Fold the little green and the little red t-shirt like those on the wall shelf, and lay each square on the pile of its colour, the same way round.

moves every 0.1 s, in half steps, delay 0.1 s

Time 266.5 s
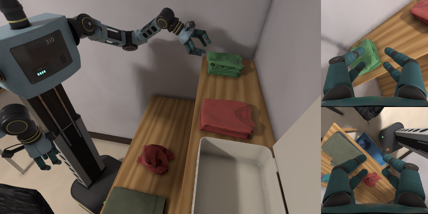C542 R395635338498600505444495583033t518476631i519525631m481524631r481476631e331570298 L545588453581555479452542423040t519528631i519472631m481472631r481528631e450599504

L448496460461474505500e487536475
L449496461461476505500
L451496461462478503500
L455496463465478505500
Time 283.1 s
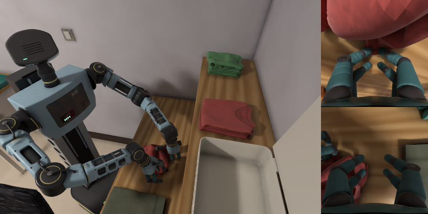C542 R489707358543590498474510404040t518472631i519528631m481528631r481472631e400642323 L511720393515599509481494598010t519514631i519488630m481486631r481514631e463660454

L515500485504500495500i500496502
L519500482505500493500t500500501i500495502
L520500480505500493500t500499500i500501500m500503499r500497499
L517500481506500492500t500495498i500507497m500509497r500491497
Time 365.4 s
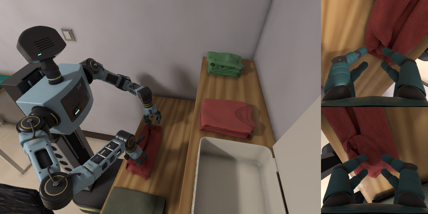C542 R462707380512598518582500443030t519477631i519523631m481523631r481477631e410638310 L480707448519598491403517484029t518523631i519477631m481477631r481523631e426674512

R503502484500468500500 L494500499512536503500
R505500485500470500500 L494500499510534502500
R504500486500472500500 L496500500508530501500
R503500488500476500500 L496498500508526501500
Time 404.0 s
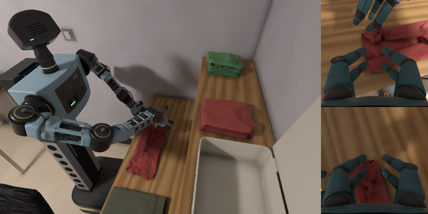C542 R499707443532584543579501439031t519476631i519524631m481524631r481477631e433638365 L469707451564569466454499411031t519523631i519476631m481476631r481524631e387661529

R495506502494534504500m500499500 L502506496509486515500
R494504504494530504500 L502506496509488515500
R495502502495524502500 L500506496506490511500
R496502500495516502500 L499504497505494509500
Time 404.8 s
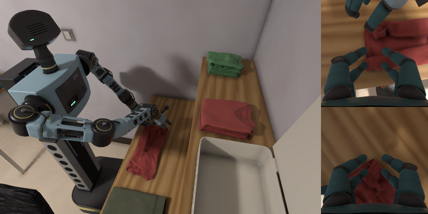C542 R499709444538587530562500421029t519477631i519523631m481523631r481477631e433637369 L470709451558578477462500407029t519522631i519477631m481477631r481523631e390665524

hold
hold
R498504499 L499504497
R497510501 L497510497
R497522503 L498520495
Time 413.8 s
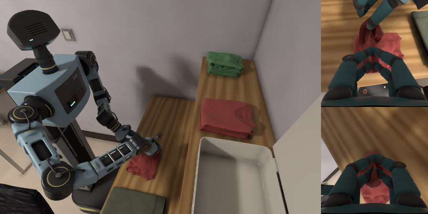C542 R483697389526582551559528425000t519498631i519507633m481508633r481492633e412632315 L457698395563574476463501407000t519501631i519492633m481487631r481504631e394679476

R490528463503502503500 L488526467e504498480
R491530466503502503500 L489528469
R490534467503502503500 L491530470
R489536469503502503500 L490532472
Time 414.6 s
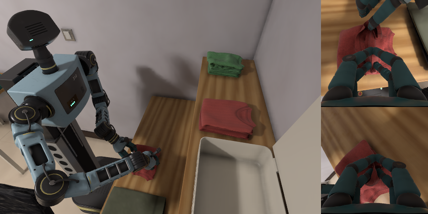C542 R481708378524581553557533424000t519498631i519507633m481508633r481492633e407636312 L454708385563574476463501407000t519501631i519492633m481487631r481504631e394679470

R496516489 L497514492
R496508494 L497508497
hold
R497500501
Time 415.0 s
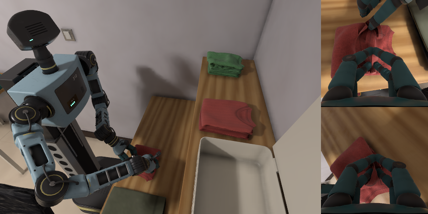C542 R480711376524581553556533424000t519498631i519507633m481508633r481492633e406637312 L454710383563574476463501407000t519501631i519492633m481487631r481504631e394678469

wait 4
R499498506 L500498504
hold
hold
hold
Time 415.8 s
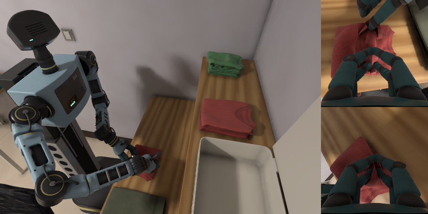C542 R481711377524581553556533424000t519498631i519507633m481508633r481492633e406637313 L454710384563574476463501407000t519501631i519492633m481487631r481504631e394678469

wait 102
R497500501495502496500 L499502502
R497502503491504492500 L499504502
R497506503483506484500 L497506501
R496508505476508479500 L497510501
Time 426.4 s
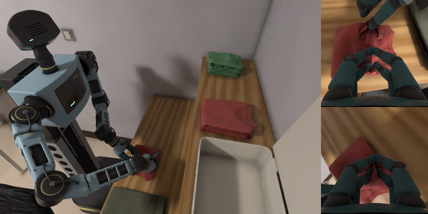C542 R480711377527582550556529422000t519498631i519507633m481508633r481492633e406636312 L454711384563574476463501407000t519501631i519492633m481487631r481504631e394678469

R494510504472508475500 L497512501
R495508507472508475500 L497512501
R495506507475508476500 L497508501
R498504506482506481500 L498506499e513500501
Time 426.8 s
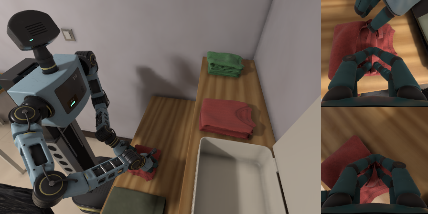C542 R480713377540585536555509417000t519498631i519507633m481508633r481493633e405636311 L454713383563574476463501407000t519501631i519492633m481487631r481504631e394679469

R498502504488504488500 Le534498508
Le557496514
Le571490518
Rt500525483i500461470m500460470r500539470 Lt500475483i500538470m500537475r500466473e570488515
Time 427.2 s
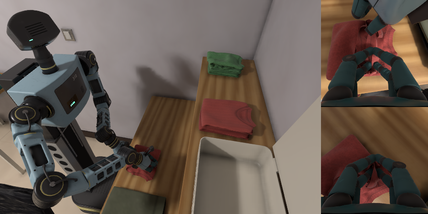C542 R480714377546584529553500415000t519498631i519507633m481508633r481493633e405637312 L454713383563574476463501407000t519501631i519492633m481487631r481504631e401678471

R500498500t500512491i500475483m500474483r500525483 L498500499499502502500t500488491i500524483m500525486r500480485
R502498496t500493498i500499495m500498495r500501495 L496500498t500507498i500501495m500505497r500503497
R502498494t500484500i500512498m500510498r500489498 L495500496499504502500t500516500i500489499m500494500r500514500
R502498494i500513500m500512499r500488499 L495500496500504500500t500515501i500488500m500492500r500515500
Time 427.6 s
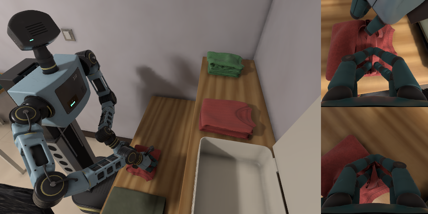C542 R480714376546584529553500415000t519493630i519506630m481509631r481491631e405637312 L453714383562574475463500407000t519506630i519492630m481488630r481507630e407677472

R502498494m500512500r500487500 L496498494500504500500m500491501r500514501
R504498495m500505501r500495501 L496498494500506500500m500493501r500506501
R504498495 L494498493500506500500r500501500
R502498496 L493498495500506500500
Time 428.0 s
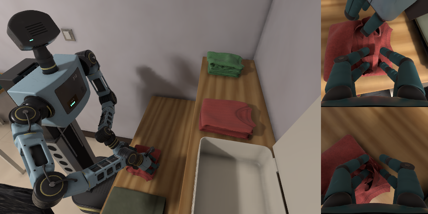C542 R481713375546584529553500415021t519481631i519518631m481520631r481480631e405637311 L453714381561574473460501408021t519519631i519481631m481480631r481521631e407677472

R501498498m500499500r500501500 L494498498500506500500
R499498497 L496498498500508500500r500499500
R500498496 L495498496500508500500
R500498489 L493498491500510500500m500501500
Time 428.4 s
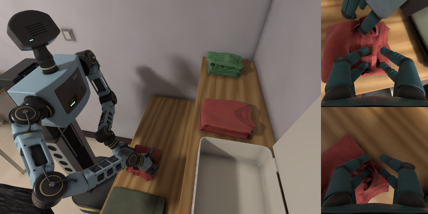C542 R482713374546584529553500415021t519481631i519519631m481520631r481480631e405636311 L452713380560574471456501410022t519519631i519481631m481478631r481520631e407677472

R501496483 L491498485500512500500
R501496477 L490498478500512500500m500502500
R503496473e495486491 L487496475500512500500m500502500
R504496471e497486492 L487496470498512499500m500503500
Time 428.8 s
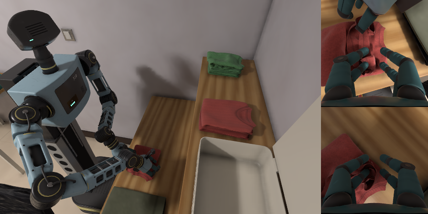C542 R482713371546584529553500415021t519481631i519519631m481519631r481480631e404635310 L451713377558575468451501413022t519519631i519481631m481479631r481519631e408676470

R503496468e495486491 L487496470498512499500
R502498466 L488498468500510500500
R502498466 L488496468500510500500
R501498468 L488498468500510500500e510492478
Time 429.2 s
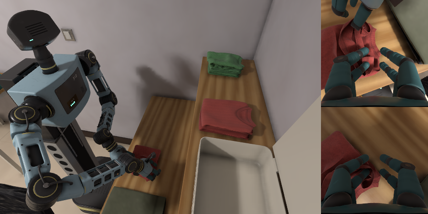C542 R483713366546584529553500415021t519481631i519519631m481519631r481480631e402633308 L449713372556574464445501416022t519519631i519481631m481481631r481519631e408675467

R502496470 L490496474
R501494477 L491494481499506502500
R503488484 L494488489
R503480488 L496482494
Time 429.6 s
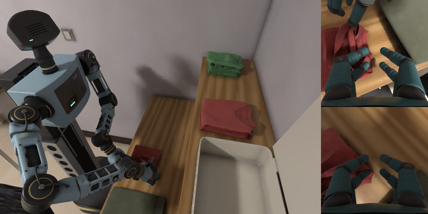C542 R483712361546584529553500415021t519481631i519519631m481519631r481480631e401631307 L447712367555575462442501419022t519519631i519481631m481481631r481519631e409674464

R503470493 L498474499e512496497
R502462494 L498468499e519494497
R502458496 L497464501e517494496
R502460496 L497466501
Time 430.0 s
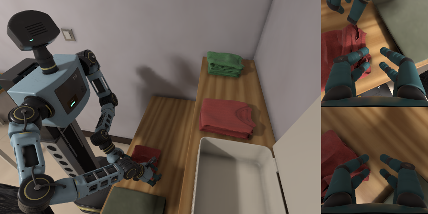C542 R484708359546584529553500415021t519481631i519519631m481519631r481481631e400629305 L447708366554575461441501419022t519519631i519481631m481481631r481519631e411674464

R501468498 L497472501
R500478500 L499480502
R499486502 L499488502
hold
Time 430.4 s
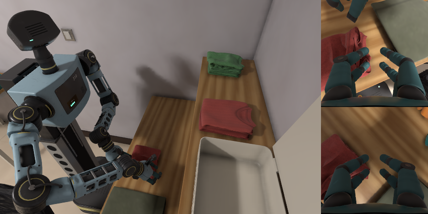C542 R484703358546584529553500415021t519481631i519519631m481519631r481481631e399627305 L447704366554575461441501419022t519519631i519481631m481481631r481519631e412673463

L499496502
hold
L499498502
Rt500504500i500497500m500496500r500503500 Lt500504500i500496500m500496500r500503500
R497498503502502501500t500505500i500495500m500495500r500505500 L501498507t500506500i500495500m500494500r500505500
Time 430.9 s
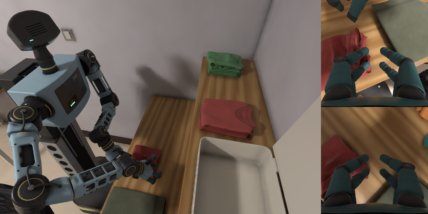C542 R484702358546584529553500415020t519482631i519518631m481519631r481481631e399627305 L447704366554575461441501419023t519520631i519480631m481481631r481520631e412673463

R495498507501504503500i500496500 L503496514499498502500t500505500i500495500
R492496509501508507500t500505499i500493498m500492498r500507498 L505494528500498504500
R487494514500512511500t500501500i500499500m500499500r500502500 L508490541501496507500
R483494519502516516500 L514490554502496510500
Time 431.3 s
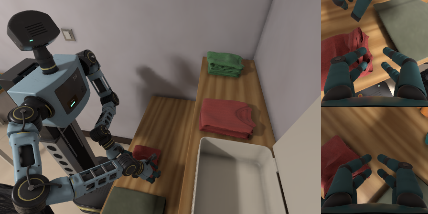C542 R483702359545585528550502413008t519487631i519512630m481512630r481487630e399627305 L448703370553576462442499418033t519525631i519476631m481476631r481524631e412674466

R479494524503520519500m500502501 L516488564504494511500e511502540
R476494525502522520500t500499500 L520488570505494513500e514502543
R475494526501524522500 L521488572504492515500e511500544
R475494528501522522500 L521490572504492515500e508502543
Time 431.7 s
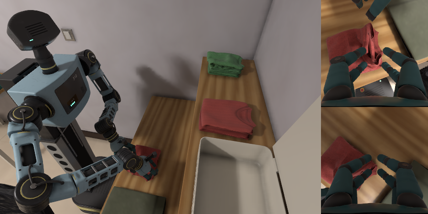C542 R480701363538589524538508408011t519486631i519514631m481514631r481486631e401627306 L451701381548580465445497417033t519525631i519475631m481475631r481524631e414675474

R474494530502522520500 L520490570504492515500e505500539
R472496534502520520500 L520494565506492516500e506500535
R471500536502520520500 L519496561506492516500
R471504542502522520500 L521498562506492516500
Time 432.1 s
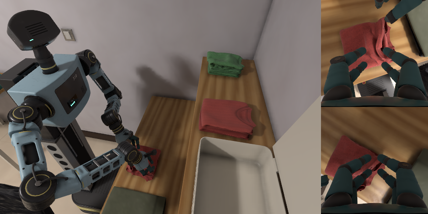C542 R475701368529593521525514404011t519486631i519514631m481514631r481486631e404627308 L455700392542585469449494414033t519525631i519475631m481475631r481524631e414675480

R469508547502522520500 L525500563506492516500
R465510555503524523500 L527500564505492518500
R465514557503522523500 L530502566505490518500
R465516557502520520500 L531500564506490520500
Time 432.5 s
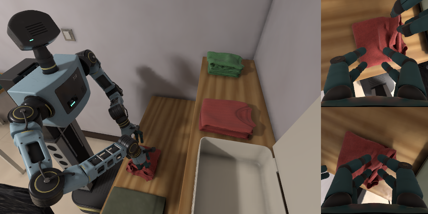C542 R470703376520596519510517402011t519486631i519514631m481514631r481486631e409630311 L459700402535590474454492412033t519525631i519475631m481475631r481524631e415674485

R466518553501518518500 L531502564506490520500e516490524
R471518546501516513500 L529502558506492520500
R474518539502512510500 L529502554505492518500
R478520530502506505500 L528502547505492518500
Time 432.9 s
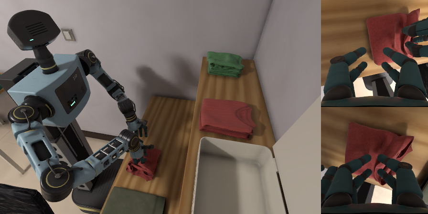C542 R465706384513597518499518402011t519486631i519514631m481514631r481486631e412632315 L464701413525594478460490409033t519525631i519475631m481475631r481524631e417673489

R481522524 L525502539504492515500
R483526519 L520504528505492513500
R487530516 L517502521504492511500
R491528511500500500500e507508509 L513504510502494510500
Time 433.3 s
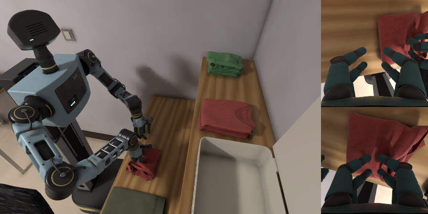C542 R462710387512597519498519402011t519486631i519514631m481514631r481486631e413635317 L468702418518597482465489407033t519525631i519475631m481475631r481524631e419672489

R492524509 L509502504503494508500
R493516501 L509504500501494507500
R492510494 L507502499502494505500
R490508483 L507504499500494504500
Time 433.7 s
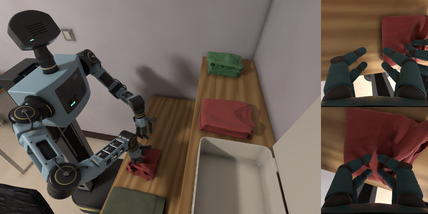C542 R461714388512598519498519402011t519486631i519514631m481514631r481486631e413636318 L470702418514598483469488406033t519525631i519475631m481475631r481524631e420672487

R489506476 L505504498500494504500
R487504470 L506504496500494504500
R488502467 L506504496500496504500
R489502465 L506504496498496504500
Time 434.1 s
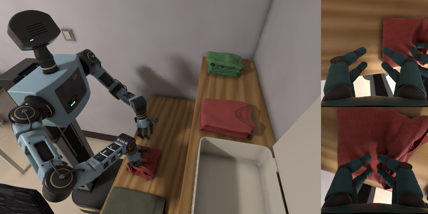C542 R459715383512597519498519402011t519486631i519514631m481514631r481486631e410635315 L471703418512598484472488405033t519525631i519475631m481475631r481524631e421671486

R489502465 L505504498498496504500
R487500464 L503504497
R485500463 L503504497501496503500
R486500461 L503504497
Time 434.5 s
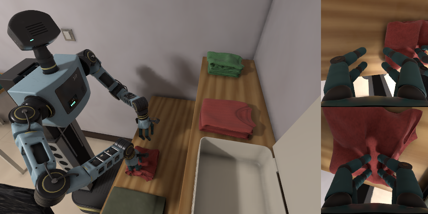C542 R458715378512597519498519402011t519486631i519514631m481514631r481486631e407634312 L472704417510598484474487404033t519525631i519475631m481475631r481524631e422671485

R487500459 L502504496501498503500
R489500460 L502504496
R489498460 L501504494501500503500
R488494462 L501504494501500503500
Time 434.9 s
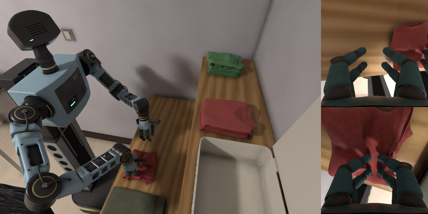C542 R456715370512597519498519402011t519486631i519514631m481514631r481486631e401632307 L473705416509598485475487404033t519525631i519475631m481475631r481524631e422671483

R488486462 L500502491
R488476462 L498504488501500503500
R490468463 L497504486
R489464465 L497504486501500503500
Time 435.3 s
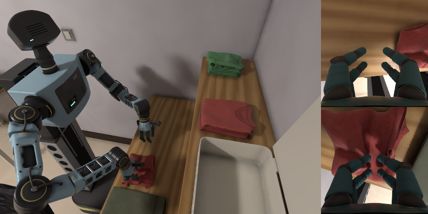C542 R454712363512597519498519402011t519486631i519514631m481514631r481486631e396629304 L473706414507599485475487404033t519525631i519475631m481475631r481524631e423670481

R489462465 L497504486
R488462462 L496504483
R488466458498498499500 L496504483501500503500
R487468455499498497500 L496502483
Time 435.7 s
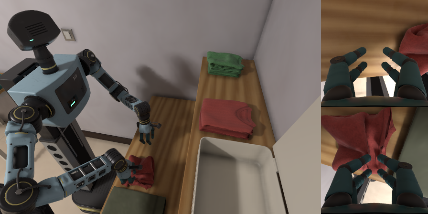C542 R452706356513597519498519402011t519486631i519514631m481514631r481486631e390625301 L473707411506599486476488404033t519525631i519475631m481475631r481524631e424670478

R487468451498496495500 L496502483
R488468451498496495500 L496502483
R488470451496494494500 L497502486500500500500
R489472456496494494500 L498502490
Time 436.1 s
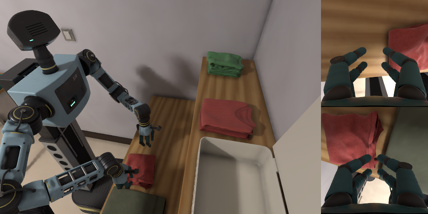C542 R451701348515597518501518402011t519486631i519514631m481514631r481486631e383621298 L472707408505599487476488404033t519525631i519475631m481475631r481524631e424669475

R490476458497494492500 L497502492502500501500
R492480468 L496502494
R492486477498496495500 L498500495
hold
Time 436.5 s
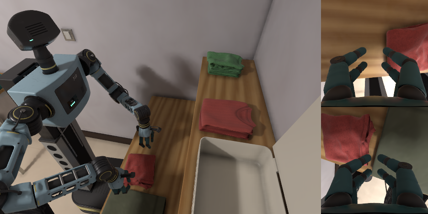C542 R449698342518597517505517401011t519486631i519514631m481514631r481486631e377619297 L472708406504599488476489404033t519525631i519475631m481475631r481524631e425669473

R498496495
hold
hold
hold
L494500498499500502500
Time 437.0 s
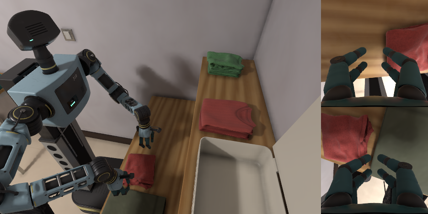C542 R449697341519597517506516401011t519486631i519514631m481514631r481486631e376618296 L472708406504599487476489404033t519525631i519475631m481475631r481524631e425669473

L491502492499498502500
L486504483500494504500
L481508474500492504500
L478510466500490504500e499496473
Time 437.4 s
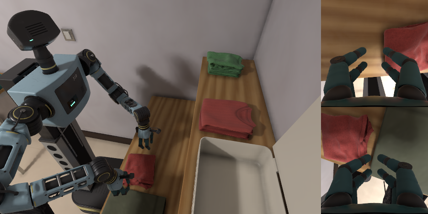C542 R449697341519597517505516401011t519486631i519514631m481514631r481486631e376618296 L470709403503599488479488403033t519525631i519475631m481475631r481524631e424669471

L475512463500490504500
L475512463501488507500
L476514465501490507500
L480514472500492504500
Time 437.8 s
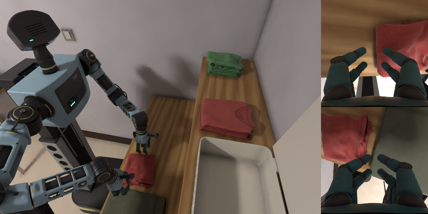C542 R449697341519597517505516401011t519486631i519514631m481514631r481486631e376618296 L466711397500599489485489402033t519525631i519475631m481475631r481524631e424668466

L484514478499494502500
L488516488
L492520494
L494522498
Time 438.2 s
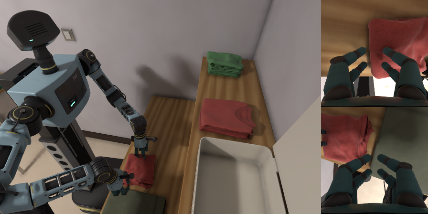C542 R449697341519597517505516401011t519486631i519514631m481514631r481486631e376618296 L464714394499599489488489401033t519525631i519475631m481475631r481524631e422668463

L496526498
L497526501
L497526501
L497520501
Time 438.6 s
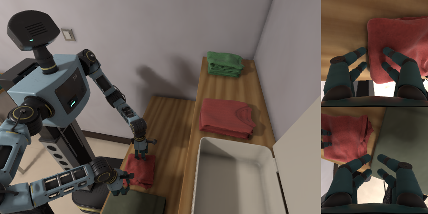C542 R449697341519597517505516401011t519486631i519514631m481514631r481486631e376618296 L464718393499599489488489401033t519525631i519475631m481475631r481524631e421669463

L497514501
L497508501
L497506501t500495500i500505500m500506500r500496500
hold
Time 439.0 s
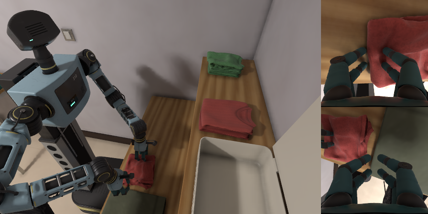C542 R449697341519597517505516401011t519486631i519514631m481514631r481486631e376618296 L464720393499599488488488401031t519523631i519476631m481476631r481523631e421669463

L498504499t500495500r500496500
L499504497t500495500i500505500m500506499r500496500
L499504497t500495500m500506500r500496500
L498504499t500495500i500505500r500496500
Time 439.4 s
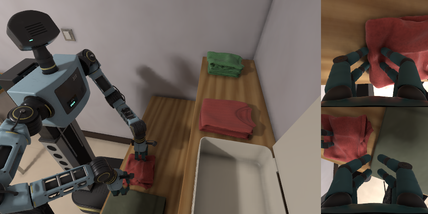C542 R449697341519597517505516401011t519486631i519514631m481514631r481486631e376618297 L464720392499599488488488402021t519519631i519482631m481484631r481519631e421669462

L498504499t500499500i500505500m500505500r500496500
L498504499t500501500m500505500r500496500
L497504497t500501500i500505500m500506500r500496500
Li500505500m500506500r500496500
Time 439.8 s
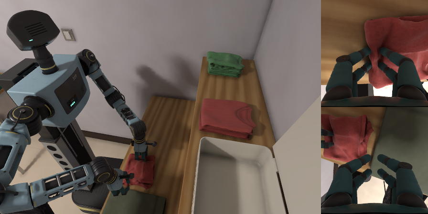C542 R449697341519597517505516401011t519486631i519514631m481514631r481486631e376618297 L464720392499599488488488401016t519518631i519486631m481489631r481515631e421668462

L497504497i500505500m500506499r500496500
L497504497i500505500m500507499r500495500
L497504497i500505500m500507499r500501500
L497504497i500506500r500501500
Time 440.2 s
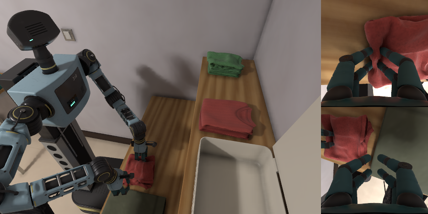C542 R449697341519597517505516401011t519486631i519514631m481514631r481486631e376618297 L464720391499599488488488401011t519518631i519490632m481493632r481513631e421668461

Li500506499m500507499
L498504499i500507499
Li500507499
Li500507499
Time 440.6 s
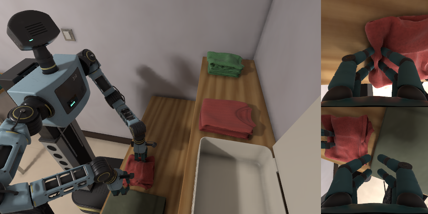C542 R449697341519597517505516401011t519486631i519514631m481514631r481486631e376618297 L464720390499599488488488401009t519519631i519494632m481496632r481516632e421668461

R499498502 Lt500490497i500516492m500517491r500483494
L500498500t500480491i500529480m500530479r500469483
L499492502t500473486i500537469m500538468r500460473
L499482502i500535470m500538468
